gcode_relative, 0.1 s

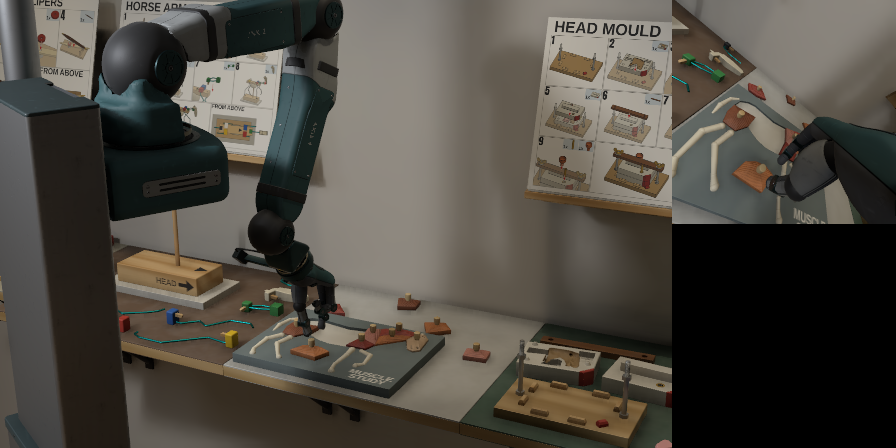R 385 108 79, 0 -1 -100, 96 28 0, 11, tips 15 28 125, 15 64 126, 6 44 74. Camera -473 -1338 820, 50 80 -31, 84 -54 -2

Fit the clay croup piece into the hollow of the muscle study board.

G91 G1 X-0.2 Y-0.2 Z-1.1 A0.0 B0.0 C0.0 S10.4
